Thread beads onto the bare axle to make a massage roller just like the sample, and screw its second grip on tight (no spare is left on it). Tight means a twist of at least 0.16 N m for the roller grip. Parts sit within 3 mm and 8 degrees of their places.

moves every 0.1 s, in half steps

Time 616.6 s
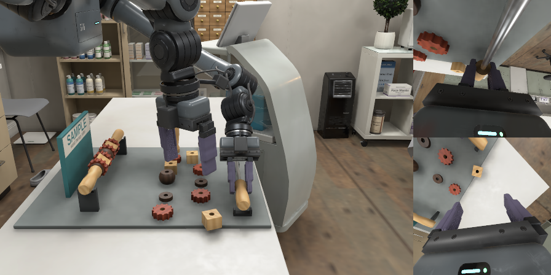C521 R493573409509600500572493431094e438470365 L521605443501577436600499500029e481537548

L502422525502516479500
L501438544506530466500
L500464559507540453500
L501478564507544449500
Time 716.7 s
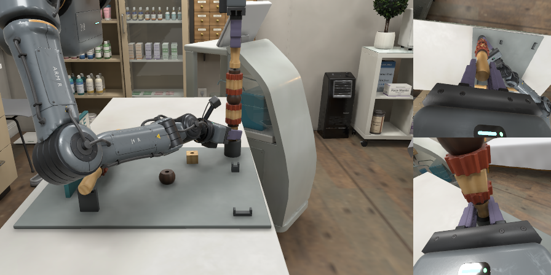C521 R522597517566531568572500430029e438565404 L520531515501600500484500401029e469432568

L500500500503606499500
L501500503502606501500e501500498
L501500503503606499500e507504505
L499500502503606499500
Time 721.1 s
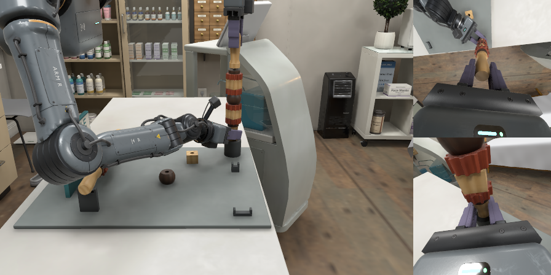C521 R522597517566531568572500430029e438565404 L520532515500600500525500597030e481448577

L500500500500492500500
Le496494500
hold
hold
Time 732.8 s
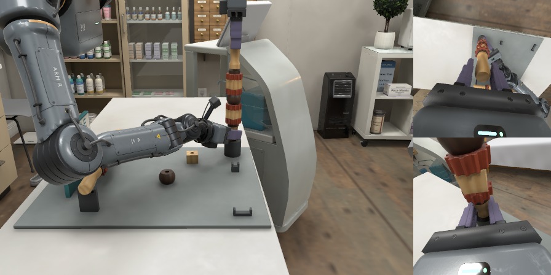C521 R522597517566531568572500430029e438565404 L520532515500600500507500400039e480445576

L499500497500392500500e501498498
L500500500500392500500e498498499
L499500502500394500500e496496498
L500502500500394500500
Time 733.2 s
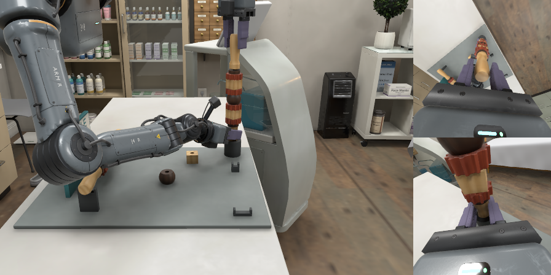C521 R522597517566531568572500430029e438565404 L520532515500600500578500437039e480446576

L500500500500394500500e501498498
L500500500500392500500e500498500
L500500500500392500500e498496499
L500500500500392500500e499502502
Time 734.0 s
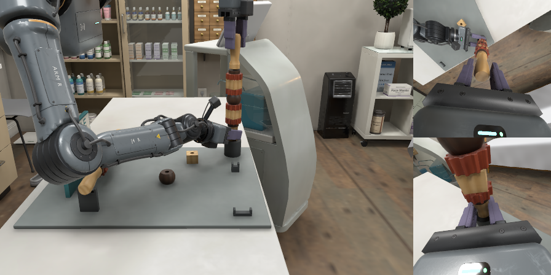C521 R522597517566531568572500430029e438565404 L520532515500600500557499582039e480446576

L500500500500428500500
L500500500500460500500
L500500500500482500500
hold
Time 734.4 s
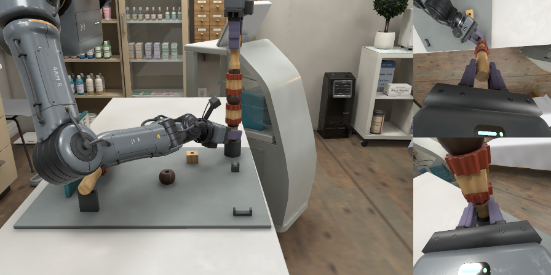C521 R522597517566531568572500430029e438565404 L520532515500600500523500597030e481447577

hold
hold
hold
L500500500500522500500
L500500500500548500500
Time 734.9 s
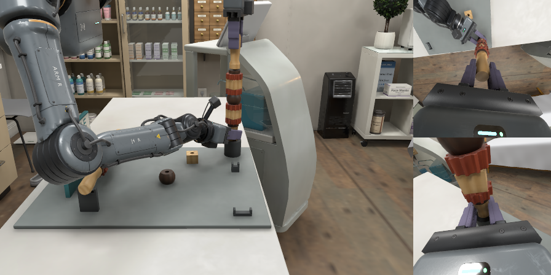C521 R522597517566531568572500430029e438565404 L520532515500600500534500594029e481447577

L500500500500576500500e488480493
L500500500500598500500
L500500500500606500500
L500500500500606500500e482476486
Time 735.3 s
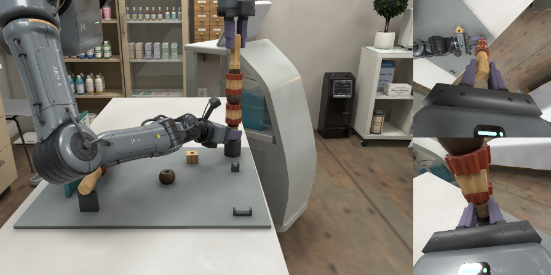C521 R522597517566531568572500430029e438565404 L520532515500600500588500547029e478443575

L500500500500606500500
L500500500500608500500
L500500500502608501500e481476483
L500500500503606499500
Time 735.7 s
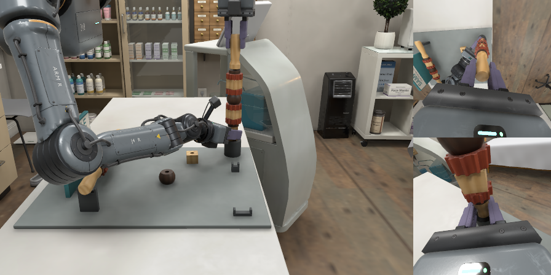C521 R522597517566531568572500430029e438565404 L520532515500600500594500467029e474438572

L499500502501606498500e478474481
L499500502500606500500
L500500500500608500500e490488489
L500500500501608498500e500498496
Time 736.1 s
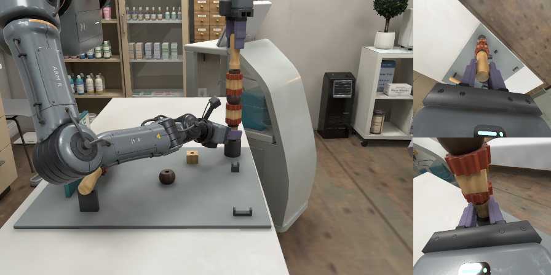C521 R522597517566531568572500430029e438565404 L520532515500600500540500408029e470433569

L500500500501606498500e499498497
L500500500500606500500e499500497
L500500500500608500500e502502501
L500500500501608498500e499500497
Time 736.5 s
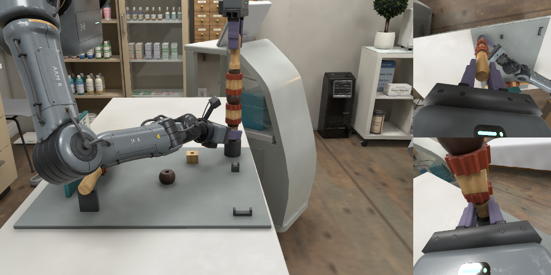C521 R522597517566531568572500430029e438565404 L520532515500600500460500408029e470433569

L500500500501606498500e499500497
L502500501500606500500e502502501
L502500501500608500500e499498497
L500500500501608498500e499498497
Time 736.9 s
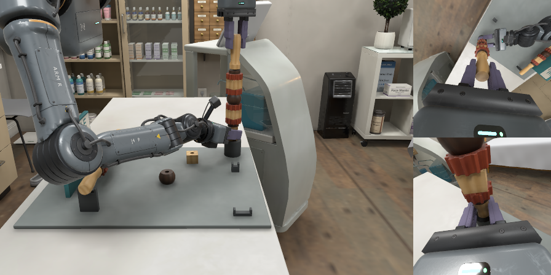C521 R522597517566531568572500430029e438565404 L520532515500600500406500467029e470433568

L500500500501608498500e497498497
L502500501500606500500e498498499
L502500501500606500500e502502501
L500500500501608498500e498498499
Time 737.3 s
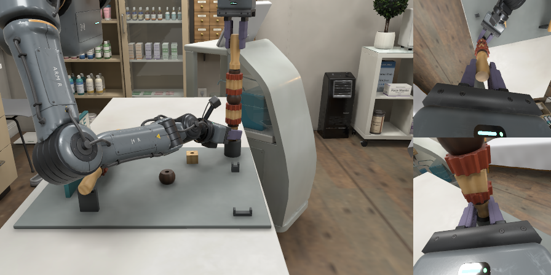C521 R522597517566531568572500430029e438565404 L520532515500600500412500547029e470433568

L500500500501608498500e496498498
L500500500500602500510
L500500500500572500500
L500500500501536498500
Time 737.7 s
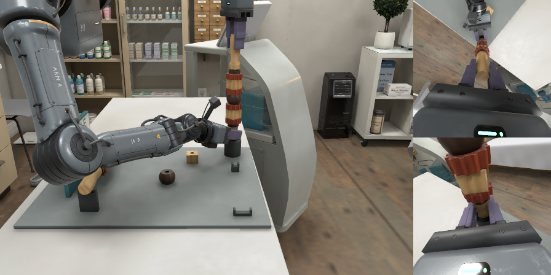C521 R522597517566531568572500430029e438565404 L520533515500600500457500590031e469432567

L500500500500496500500
L500500500500460500500
L500500500500428500500
L500500500500408500500
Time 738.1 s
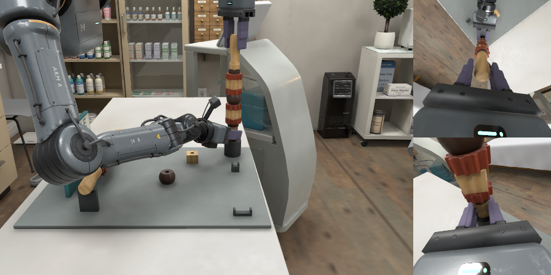C521 R522597517566531568572500430029e438565404 L520533515500600500426500568039e470433568

L500500500500400500500
L500500500500398500500
L500500500500400500500
L500500500500400500500
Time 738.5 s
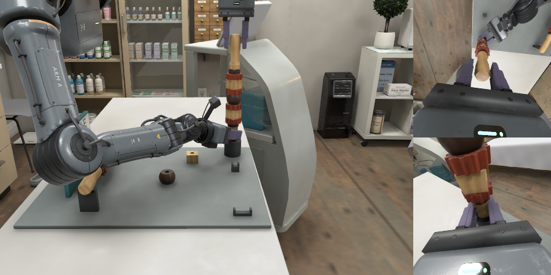C521 R522597517566531568572500430029e438565404 L520532515500600500400500497039e474438572

L500500500500398500500
L500500500500398500500
L500500500500400500500e514516508
L500502500500400500500
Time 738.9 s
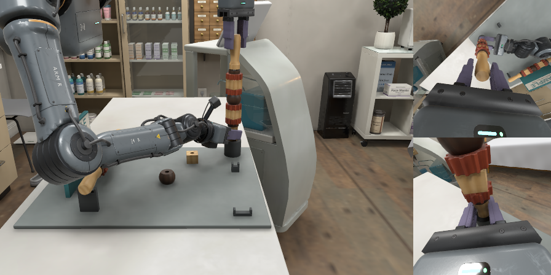C521 R522597517566531568572500430029e438565404 L520532515500600500431500427039e478443575

L500500500500400500500
L500500500500400500500e509516504
L500500500500398500500e501502498
L500502500500398500500e501500498
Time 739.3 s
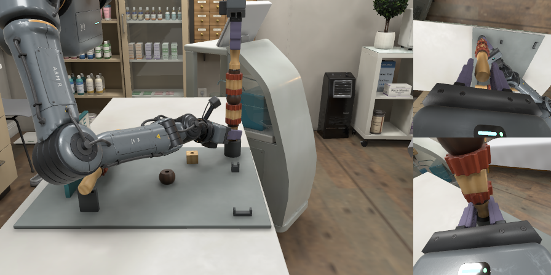C521 R522597517566531568572500430029e438565404 L520533515500600500502500400039e480446576

L500500500500400500500e499498497
L500500500500400500500e501500498
L500500500500398500500e499498497
L500500500500398500500e500500500
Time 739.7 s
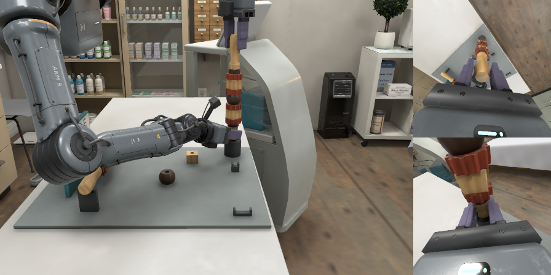C521 R522597517566531568572500430029e438565404 L520533515500600500572500431039e480446576

L498500499500400500500e498498499
L500500500500400500500
L500500500500400500500e500500500
L500500500500398500500e498498499
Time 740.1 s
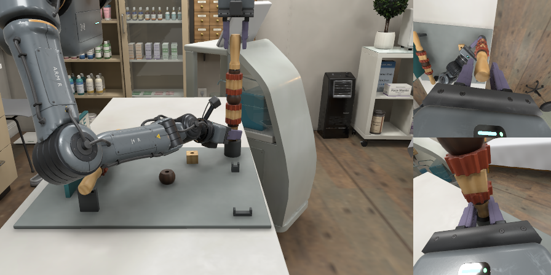C521 R522597517566531568572500430029e438565404 L520532515501600500600499501039e480446576

L500500500500398500500e496496498
L500500500500404500482
L500500500500432500500e503504503
L500500500500462500500
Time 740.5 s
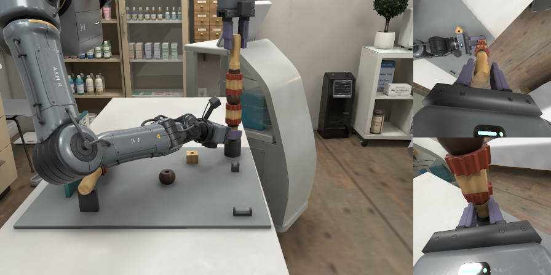C521 R522597517566531568572500430029e438565404 L520533515500600500582500558034e480447576

L500500500500484500500
hold
hold
L500500500
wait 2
L500500500500522500500
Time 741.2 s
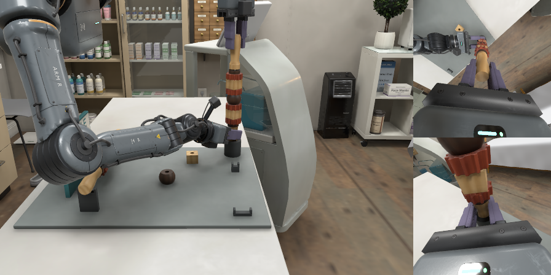C521 R522597517566531568572500430029e438565404 L520533515500600500579500561029e480447576

L500500500500546500500
L500500500500570500500
L500500500500590500500e486480492
L500500500500598500500
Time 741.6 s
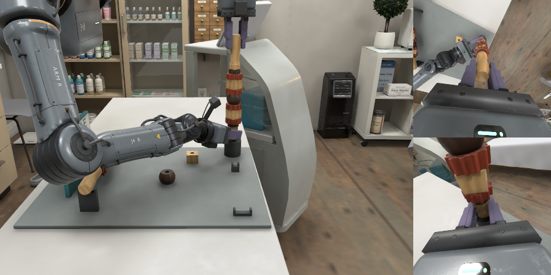C521 R522597517566531568572500430029e438565404 L520533515500600500599500514029e479444575

L500500500500600500500
L500500500500600500500e484476487
L500500500500600500490
L500500500500598500500
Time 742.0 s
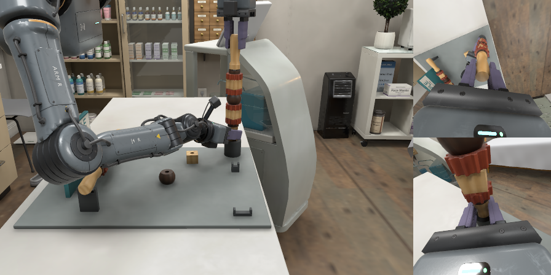C521 R522597517566531568572500430029e438565404 L520533515500600500581500441029e475439573

L499500502500598500500e481478483
L499500502500600500500
L500500500501600498500
L500500500503598499500
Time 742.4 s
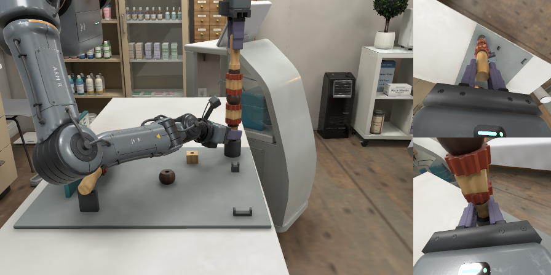C521 R522597517566531568572500430029e438565404 L520533515500600500518500402029e471435570

L500500500501600498500e491490490
L500500500500600500500e498498499
L502500501500596500500e500500500
L500500500500580500500e503504503
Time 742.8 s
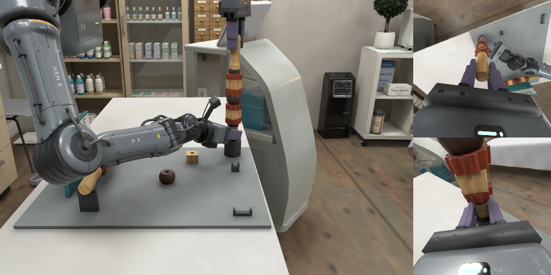C521 R522597517566531568572500430029e438565404 L520533515500600500446500416029e470433568

L500500500500562500500
L500500500500556500500
L500500500500556500500e501498498
L500500500500556500500e505504504
